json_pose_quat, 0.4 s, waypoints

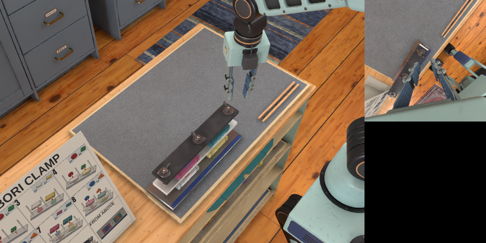R 385 -21 228, 1 1 -100, -63 -77 -1, 34. Base. Camera -1 648 1064, 40 -47 -79, -75 -66 0
{"arm": {"position": [0.385, -0.021, 0.228], "rotation": [0.004, -0.942, 0.336, -0.002], "gripper": 0.034}, "base": [0.000, 0.000, 0.000]}

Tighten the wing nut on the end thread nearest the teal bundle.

{"arm": {"position": [0.298, -0.016, 0.266], "rotation": [0.003, -0.942, 0.336, 0.001]}}
